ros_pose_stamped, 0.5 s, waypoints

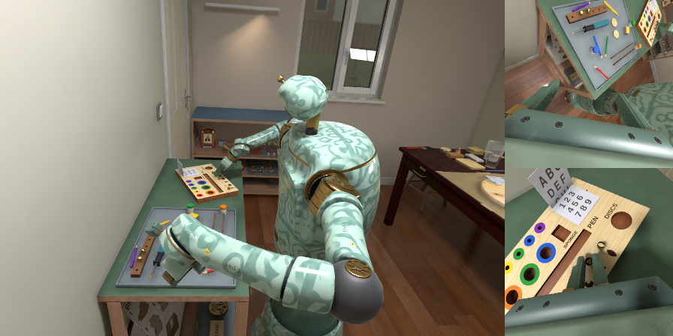R 370 -564 50, 58 -22 -79, -35 -94 1, 14. L 425 296 220, 2 -60 -80, -68 -59 43, 105. Base. Camera 367 873 735, -11 -90 -41, -99 10 6
right_pose: {position: {x: 0.3698, y: -0.5636, z: 0.0496}, orientation: {x: 0.930, y: -0.169, z: 0.322, w: 0.061}}
right_gripper: {position: 0.0141}
left_pose: {position: {x: 0.4246, y: 0.2964, z: 0.2200}, orientation: {x: 0.883, y: -0.344, z: 0.126, w: 0.293}}
left_gripper: {position: 0.1052}
base: {forward: 0.0000, left: 0.0000, turn_left: 0.000}

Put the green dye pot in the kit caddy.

right_pose: {position: {x: 0.3702, y: -0.5636, z: 0.0443}, orientation: {x: 0.930, y: -0.169, z: 0.322, w: 0.061}}
right_gripper: {position: 0.0291}
base: {forward: 0.0000, left: -0.0001, turn_left: 0.000}
